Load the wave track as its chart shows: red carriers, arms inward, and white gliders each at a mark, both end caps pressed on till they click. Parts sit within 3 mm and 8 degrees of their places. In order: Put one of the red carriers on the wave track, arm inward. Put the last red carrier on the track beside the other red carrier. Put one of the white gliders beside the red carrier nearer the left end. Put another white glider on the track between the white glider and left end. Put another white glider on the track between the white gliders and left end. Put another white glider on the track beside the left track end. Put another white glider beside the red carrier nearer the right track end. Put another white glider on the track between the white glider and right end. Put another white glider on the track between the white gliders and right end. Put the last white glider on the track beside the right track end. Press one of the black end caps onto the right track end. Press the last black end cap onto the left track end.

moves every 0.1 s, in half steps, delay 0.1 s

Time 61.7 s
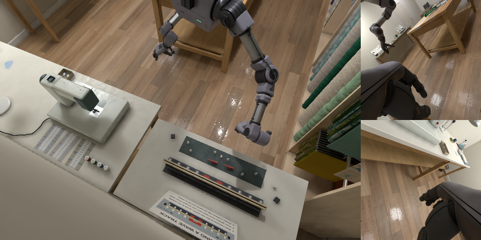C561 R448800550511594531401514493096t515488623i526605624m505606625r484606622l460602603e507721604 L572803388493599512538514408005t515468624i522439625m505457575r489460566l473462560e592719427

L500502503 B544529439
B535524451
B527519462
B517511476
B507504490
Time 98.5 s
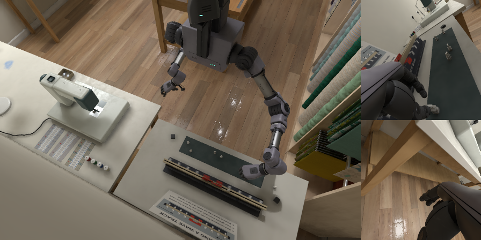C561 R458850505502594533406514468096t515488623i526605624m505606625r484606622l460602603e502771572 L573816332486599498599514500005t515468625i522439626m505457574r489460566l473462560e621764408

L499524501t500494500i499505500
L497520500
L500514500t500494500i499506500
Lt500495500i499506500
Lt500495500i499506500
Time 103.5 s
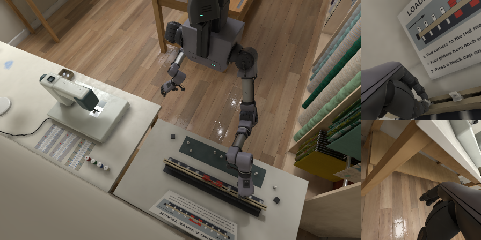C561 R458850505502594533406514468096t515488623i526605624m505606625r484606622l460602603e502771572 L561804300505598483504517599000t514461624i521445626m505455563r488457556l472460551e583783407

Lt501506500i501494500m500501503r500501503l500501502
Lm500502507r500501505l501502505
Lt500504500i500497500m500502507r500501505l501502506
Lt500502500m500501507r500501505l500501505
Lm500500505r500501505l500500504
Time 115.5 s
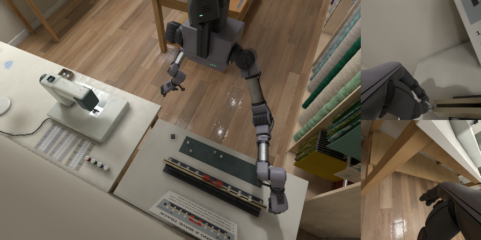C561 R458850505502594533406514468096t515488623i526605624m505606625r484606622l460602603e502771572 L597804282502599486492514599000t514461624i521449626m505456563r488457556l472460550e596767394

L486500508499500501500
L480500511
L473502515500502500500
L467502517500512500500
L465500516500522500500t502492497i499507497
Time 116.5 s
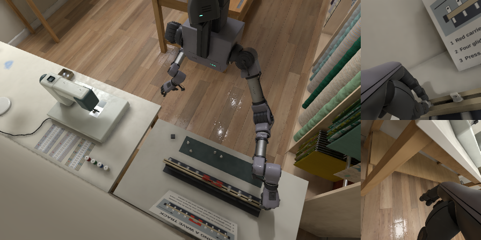C561 R458850505502594533406514468096t515488623i526605624m505606625r484606622l460602603e502771572 L588804286499599484507516599000t514463624i521447626m505456563r488457556l472460550e599771398

Lt500503500i500497500
Lt501507500i501491499m500501503r500501503l500501503
L500500500500502500500m500500506r500501505l500501504
Lt501503500i501495500m500501507r500501505l500501504
Lm500500506r500501506l500501505
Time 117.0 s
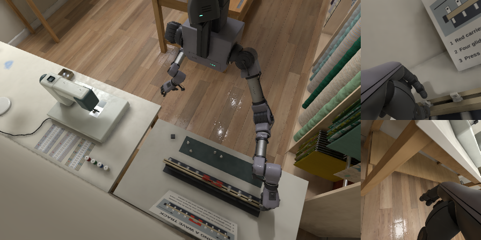C561 R458850505502594533406514468096t515488623i526605624m505606625r484606622l460602603e502771572 L588804286499599484508516598006t515469624i522439625m505456568r488458559l473461554e599771398

Lt500499500m500500505r500501505l500501504
Lr500501504l500501504
L500496500
L501476501
L510462507501502501500
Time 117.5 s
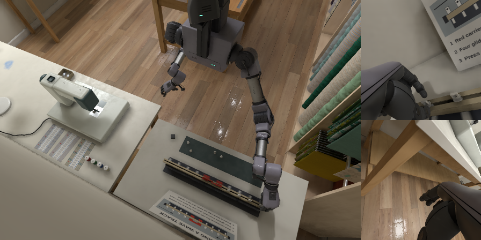C561 R458850505502594533406514468096t515488623i526605624m505606625r484606622l460602603e502771572 L588803286499599485508515598006t515469624i522439626m505457574r489460565l473462559e599770398

L537488531500516500500
L563524559501530499500
L575546575503536497500
L572548575501536499500
L557538559501530499500
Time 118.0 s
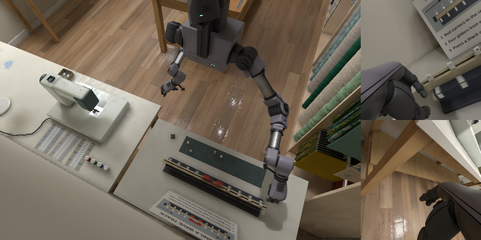C561 R458850505503594533406514468096t515488623i526605624m505606625r484606622l460602603e502771572 L601806299498599486529514595006t515469624i522439626m505456574r489460566l473462559e621765407

L541526541503522500500
L520514522501512501500
hold
hold
hold
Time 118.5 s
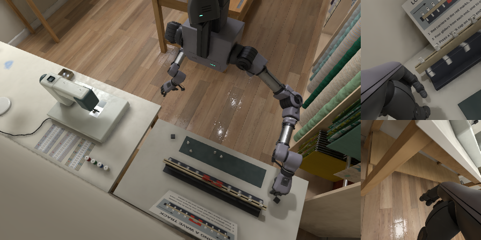C561 R458850505502594533406514468096t515488623i526605624m505606625r484606622l460602603e502771572 L608810307496599487541514590006t515469624i522439626m505456574r489460566l473462559e635754414

B500499500
B499494500
B498485500
B496474500
B494463500
B492453500
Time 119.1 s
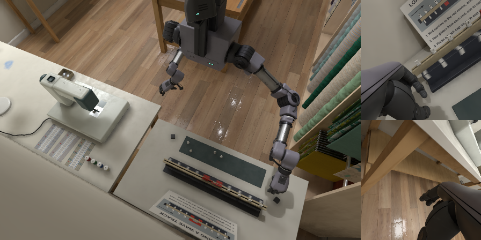C561 R454850508502594533406514468096t515488623i526605624m505606625r484606622l460602603e497771576 L604810310496599487541514590006t515469624i522439626m505456574r489460566l473462559e631754418

B491446500
B490440499
B490436499
L499502501 B489435500
B489434500
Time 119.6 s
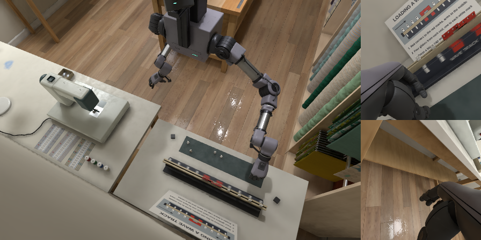C561 R430850528502594533406513468096t515488623i526605624m505606625r484606622l460602603e474771595 L580811330496599487541513590006t515469624i522439626m505456574r489460566l473462559e607754437

B489435500
B490439500
B491445500
B493453500
B494461500
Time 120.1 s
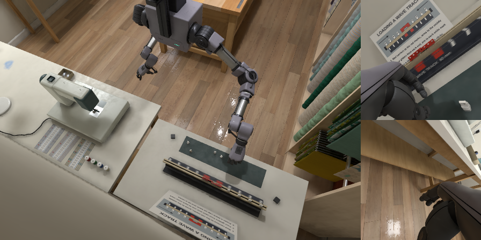C561 R403850550502594533406513468096t515488623i526605624m505606625r484606622l460602603e448771617 L553811352496599487541514590006t515469624i522439626m505456574r489460566l473462559e581754459

B495470500
B497481500
hold
hold
hold
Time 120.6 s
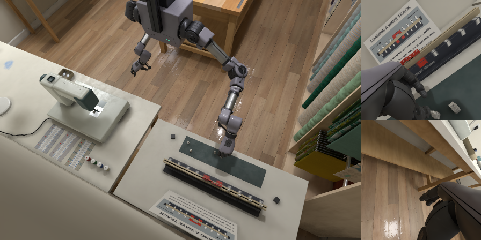C561 R392850559502594533406514468096t515488623i526605624m505606625r484606622l460602603e437771626 L542811361496599487541514590006t515469624i522439626m505456574r489460566l473462559e570754468

hold
hold
hold
hold
hold
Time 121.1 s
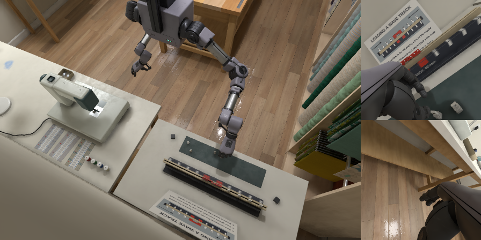C561 R393850559502594533406514468096t515488623i526605624m505606625r484606622l460602603e437771625 L543810360496599487541514590006t515469624i522439626m505456574r489460566l473462559e570754467

hold
L503510500
L506520500
L504526502
L504522502
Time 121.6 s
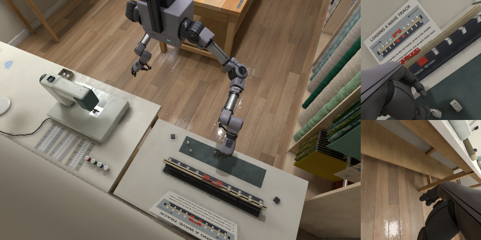C561 R393850559502594533406514468096t515488623i526605624m505606625r484606622l460602603e437771626 L544812360496599487541514590006t515469624i522439626m505456574r489460566l473462559e569755467

L503512500
hold
hold
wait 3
L501500499
hold
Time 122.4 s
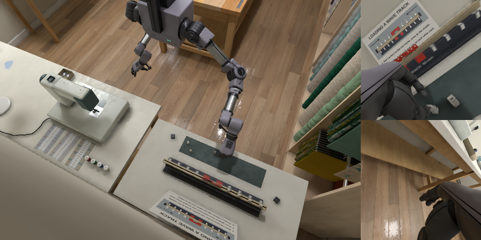C561 R393850559502594533406514468096t515488623i526605624m505606625r484606622l460602603e437771626 L544816360496599487541514590006t515469624i522439626m505456574r489460566l473462559e568757468

L501500499
hold
hold
L501510501
L501520501t500499500i500502500
L499524501t500496500i499505500
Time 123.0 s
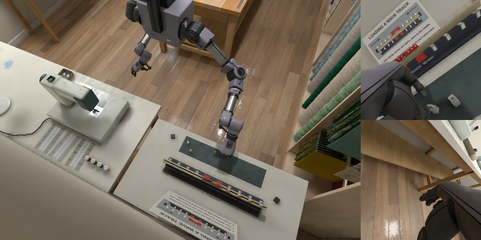C561 R393850559502594533406514468096t515488623i526605624m505606625r484606622l460602603e437771626 L545816360496599487541514590006t515469624i522439626m505456574r489460566l473462559e568758467

L499520499i499506500
L499512499t500496500i499506500
L500504500t500496500i499506500
Lt500496500i499506499
Lt500496500
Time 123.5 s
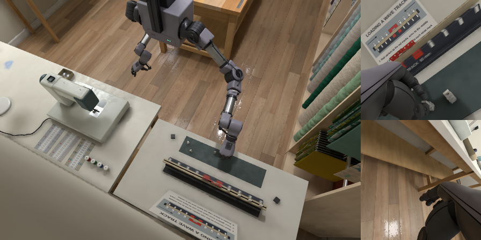C561 R393850559502594533406514468096t515488623i526605624m505606625r484606622l460602603e437771626 L544820360496599487541514590000t515464624i521446626m505456574r489460566l473462559e565761467

Lt501498499i500505498
L500496500t501494498i499508497m500500499r500500499l500500499
L500476500t502490496i499511495m500500497r500500497l500500497
L494452500499496499500i499510496
L470440500499490499500m500500497r500500497l500500498
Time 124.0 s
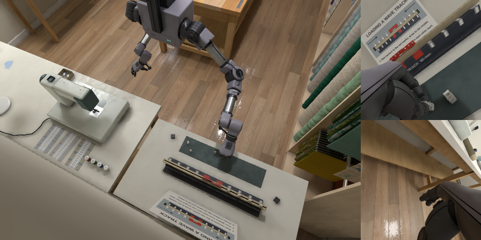C561 R393850559502594533406514468096t515488623i526605624m505606625r484606622l460602603e437771626 L544819360496599487541514590000t514462624i521449625m505456573r489460564l473462558e566759468

L439444502501484499500m500500497r500500497l500500498
L405464504501482501500i499510496m500500497l500500498
L387484502500482500500m500500497r500500497l500500498
L380494503500482500500
L377494503500482500500m500500497r500499497l500499498
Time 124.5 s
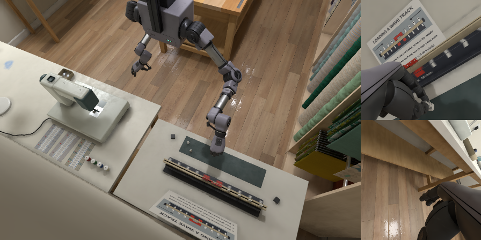C561 R393850559502594533406513468096t515488623i526605624m505606625r484606622l460602603e437771625 L526807361498599487529513595000t514462624i521449626m505456568r489460560l473462555e560766468

L380496503500484500500
L380496503500484500500m500500497l500499498
L380496503500484500500m500499498r500499499l500499498
L380496503501482499500
L378494504500482497500
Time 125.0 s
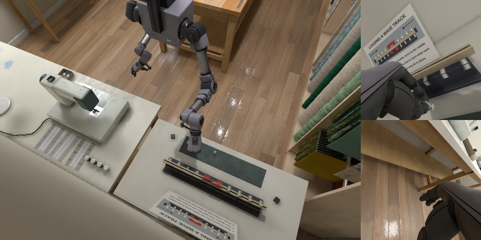C561 R393850559502594533406513468096t515488623i526605624m505606625r484606622l460602603e437771625 L494806361500599486513514598000t514462624i521449626m505456564r488459557l472461552e524785465

L380494503499484499500
L382496503500484500500
L383496500500484500500
L394496484499486499500
L418496467499490499500
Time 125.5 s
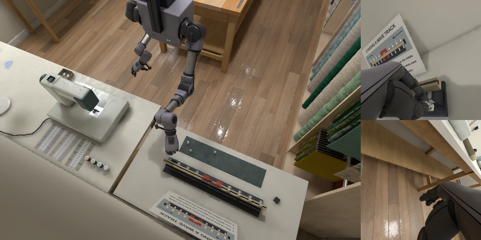C561 R393850559502594533406513468096t515488623i526605624m505606625r484606622l460602603e437771625 L462804361502599487497513599000t514462624i521449626m505455563r488458556l472461551e487784464

L459496462
L495500469500498500500
L511502482
hold
hold
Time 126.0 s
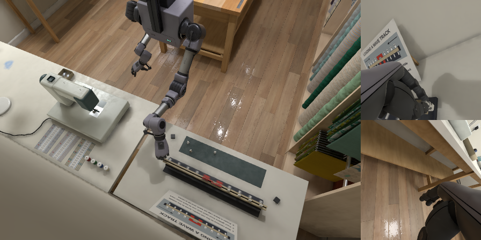C561 R393850559502594533406514468096t515488623i526605624m505606625r484606622l460602603e437771626 L452804353504599487492513599000t514462624i521449626m505455563r488458556l472461551e478775458

hold
L504500499497500500500
L507500496496500501500
L512502495
L517502492
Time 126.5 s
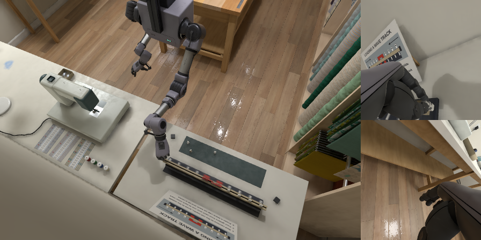C561 R393850559502594533406514468096t515488623i526605624m505606625r484606622l460602603e437771626 L453803353503599485492515599000t514462624i521449626m505455563r488458556l472461551e479776458

L524500488
L535500481
L555500471
L574500462
L589500455
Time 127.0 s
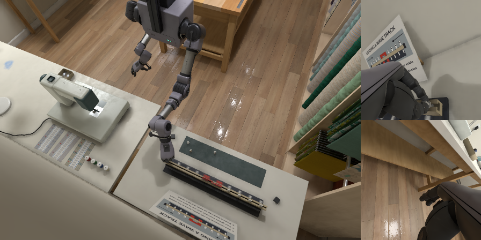C561 R393850559502594533406514468096t515488623i526605624m505606625r484606622l460602603e437771626 L461804349503599485492515599000t514462624i521449626m505455563r488458556l472461551e484776455

L591498454
L592498452
L592498452
L592500452
L588500456499502499500
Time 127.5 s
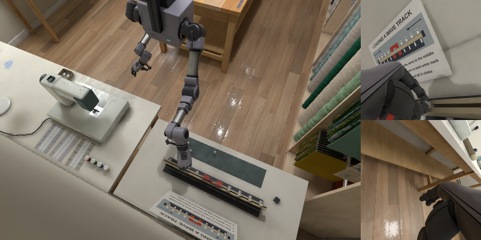C561 R393850559503594533406514468096t515488623i526605624m505606625r484606622l460602603e437771626 L486804336503599485492515599000t514462624i521449626m505455563r488458556l472461551e499771447

L571498464499512499500
L552500474499522501500t502493498i499508497r500499500l500499500
L527500485499522501500t501498499i500503499
L509500497500516500500t500501500i500499500r500501500l500501500
L499500501r500501500l500501500
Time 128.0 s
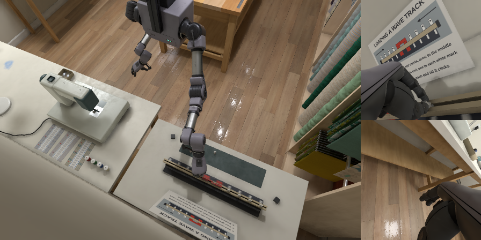C561 R393850559503594533406514468096t515488623i526605624m505606625r484606622l460602603e437771626 L503804328501599485504515599000t514462624i521449626m505455563r488457556l472460551e509764440

Li500499500
Lt500501500i500499500
Lt500503500i500497500
Lt501507500i501492499m500501503r500501503l500501502
Li501493500m500500506r500501505l500501504
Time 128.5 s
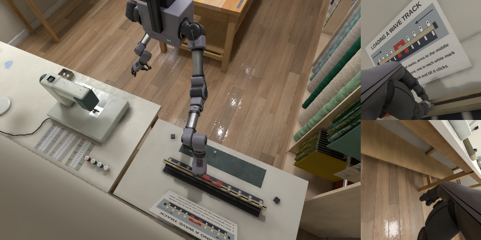C561 R393850559502594533406514468096t515488623i526605624m505606625r484606622l460602603e437771626 L503804328501599485508515599000t514464624i521446626m505455563r488458556l472461551e510764440

Lt501503500m500500506r500501505l500501506
Lm500500506r500501506l500501505
Lt500499501m500501505l500501504
Lr500500503
L500496500m500500502r500500502
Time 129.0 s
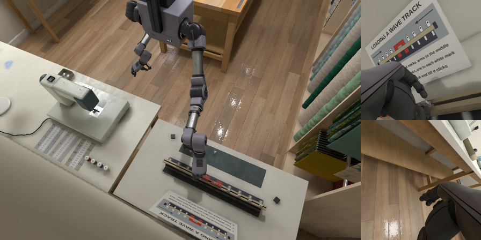C561 R393850559502594533406514468096t515488623i526605624m505606625r484606622l460602603e437771626 L503804328501599485508515599006t515469624i522439626m505456572r489460564l473463558e510764440

L503476503t500499500
L510460510
L534478537500494500500l500500501
L558506569500486500500
L571526587501484499500
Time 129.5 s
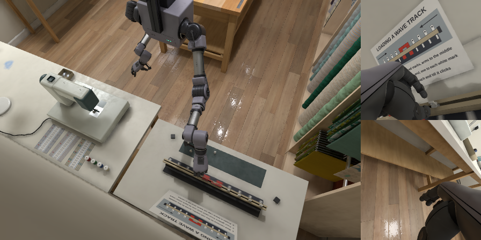C561 R393850558502594533406513468096t515488623i526605624m505606625r484606622l460602603e437771626 L506798331501599484506516599005t515468625i522439626m505456574r489460566l473463559e515767443

L573530587503484500500
L573528585501482501500
L573528585501482501500
L572536586503484500500
L562542576503484500500
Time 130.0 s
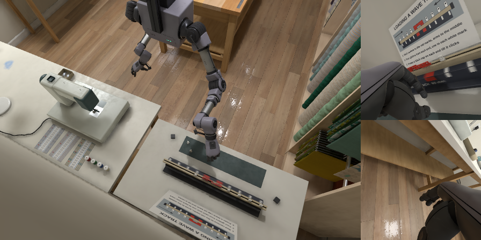C561 R393850558503594533406514468096t515488623i526605624m505606625r484606622l460602603e437771626 L525805355504599485490515598005t515468625i522439626m505456574r489460566l473463560e544776464

L545546554503486500500
L526544531501492501500
L511528512501496501500
hold
hold
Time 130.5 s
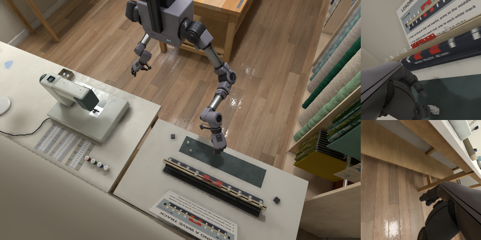C561 R393850559502594533406514468096t515488623i526605624m505606625r484606622l460602603e437771626 L535816368505599487480514597005t515468625i522439626m505456574r489460566l473463560e557774475

hold
L497510500
L497520500500502500500t500498500i500502500
L499524501t500494500i499506500
L500520500
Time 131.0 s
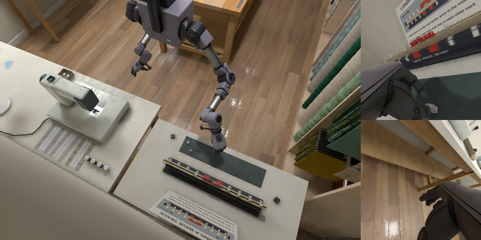C561 R393850559502594533406514468096t515488623i526605624m505606625r484606622l460602603e437771626 L535818368505599487480514597005t515468625i522440626m505456574r489460566l473463560e556775475

L500512500t500494500i499506500
Lt500495500i499506500
Lt500495500
Lt501496498i500505498l500500499
Lt501492496i499508496m500500498r500499498l500500498
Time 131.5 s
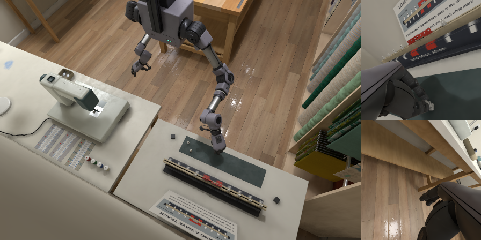C561 R393850559502594533406514468096t515488623i526605624m505606625r484606622l460602603e437771626 L535820368505599487481514597000t515461625i521447626m505456574r489460566l473463560e555777476

L500496500t501489495i499511495m500500497r500500497l500500497
L501474499i499510496m500500497r500500497
L496450498500502500500t502490497m500500497r500500497l500500497
L468440497t503491497m500500497r500500497
L431444496500504500500m500500497r500500497l500500498
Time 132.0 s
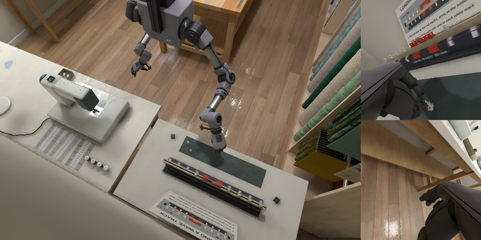C561 R393850559503594533406514468096t515488623i526605624m505606625r484606622l460602603e437771626 L535815368505599487481514597000t513460624i521448626m505456570r489460563l473463556e557774475

L400466495500506500500m500500497r500500497l500499498
L383484492
L380494492501504499500m500500497r500499497l500499498
L377494491501506499500
L377492491500506500500
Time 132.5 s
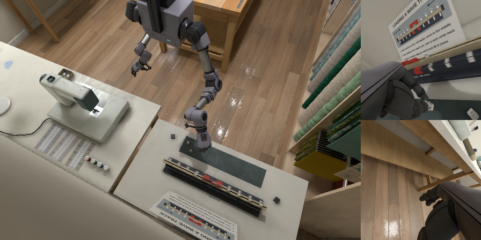C561 R393850559502594533406513468096t515488623i526605624m505606625r484606622l460602603e437771625 L509807366504599487485514598000t514460624i521448626m505456566r488459558l473462553e533785469

L379492493m500499498r500499499l500499499
L376494493500504500500
L376494493500504500500
L380494492500504500500t503491497r500499499l500499499
L379494490500506500500
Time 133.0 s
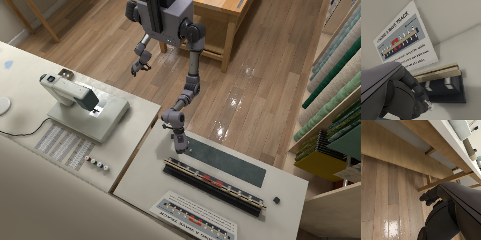C561 R393850559502594533406513468096t515488623i526605624m505606625r484606622l460602603e437771625 L476805363504599487489513599000t514460624i521448626m505455563r488458556l472461552e498787466

L393494476
L414496463
L456498459499502501500
L494500467
L512502483
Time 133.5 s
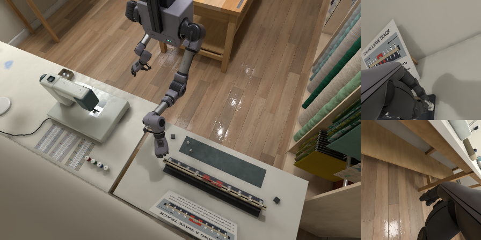C561 R393850558502594533406513468096t515488623i526605624m505606625r484606622l460602603e437771625 L451803356503599487492513599000t514460624i521448626m505455563r488457555l472460551e477777460

L507500493
hold
hold
L504502502494496500500
L506502500492492500500
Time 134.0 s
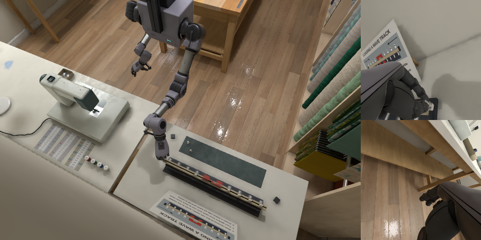C561 R393850559502594533406514468096t515488623i526605624m505606625r484606622l460602603e437771626 L452803353503599487493513599000t514460624i521448626m505455563r488457555l472460551e478776458

L510504499494494500500
L514502492497498500500
L523500487
L532500484
L549500476
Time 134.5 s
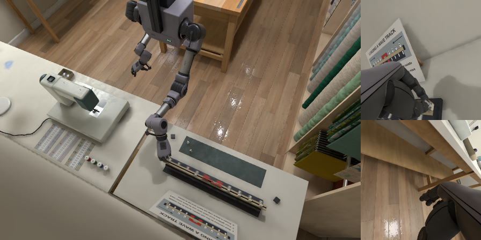C561 R393850559502594533406514468096t515488623i526605624m505606625r484606622l460602603e437771626 L456804352504598482489518598000t514460624i521448626m505455563r488457555l472460551e480777459

L565500467
L579498459
L585498456
L588498456
L581500460500502500500
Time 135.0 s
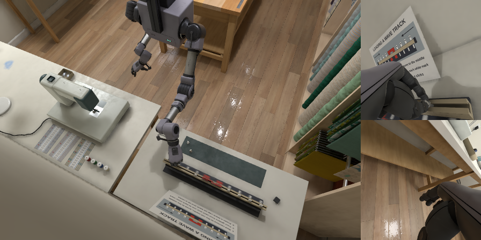C561 R393850559503594533406514468096t515488623i526605624m505606625r484606622l460602603e437771626 L474804343504598483489518598000t514460624i521448626m505455563r488457555l472460551e492775452

L568500467500512500500
L549500476500520500500t503493498i499508497
L524500488499520499500t501498499i500503499
L507500496497516500500t500501500i500499500
L500500500499508501500
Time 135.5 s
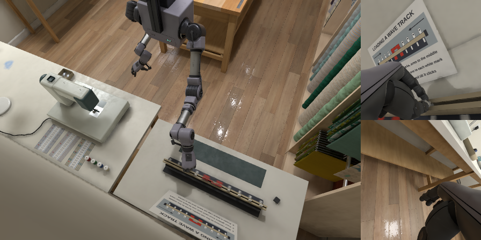C561 R393850559503594533406514468096t515488623i526605624m505606625r484606622l460602603e437771626 L489804335502598482501518598000t514461624i521447626m505455563r488457555l472460551e503772447

Li500499500
Lt500501500i500499500
Lt500503500i500497500
Lt500507500i501493499m500501503r500501503l500501502
Li501494500m500501507r500501505l500501504
